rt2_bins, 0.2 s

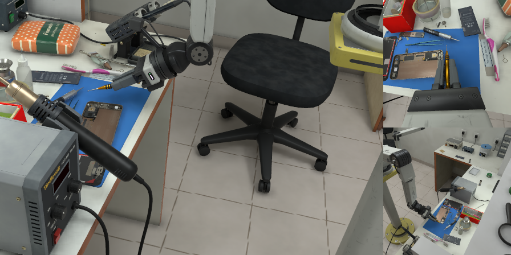R 578 -29 52, 83 17 -53, 19 -98 -3, 9. Camera 297 784 581, 11 -80 -59, -97 -21 11

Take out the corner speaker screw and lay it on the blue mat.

0 127 125 121 131 103 137 254
